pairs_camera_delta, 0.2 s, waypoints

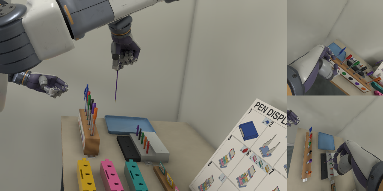R -78 -75 1161, -13 97 23, 32 -18 93, 0, tips 17 38 106, 19 51 108, 7 45 63, -10 42 56, -22 42 51. L -297 -10 1359, 72 55 -43, -57 12 -81, 7, tips 18 -31 106, 18 -63 108, 6 -44 74, -10 -41 66, -22 -39 60. Camera 1245, 13 -96 -23

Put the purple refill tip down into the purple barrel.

R: position x=-46 y=-8 z=+2 rotation rx=+0.5 ry=+0.0 rz=+0.1 thumb thumb_x=+0 thumb_y=+6 thumb_z=-3 index index_x=+1 index_y=-6 index_z=-4 middle middle_x=+0 middle_y=-1 middle_z=+1 ring ring_x=+0 ring_y=-1 ring_z=+1 little little_x=+1 little_y=+0 little_z=+0 | L: position x=+0 y=+0 z=+0 grip=+1 thumb thumb_x=+0 thumb_y=+0 thumb_z=+1 index index_x=+0 index_y=+0 index_z=+0 middle middle_x=+0 middle_y=+0 middle_z=+0 ring ring_x=+0 ring_y=+0 ring_z=+0 little little_x=+0 little_y=+0 little_z=+0
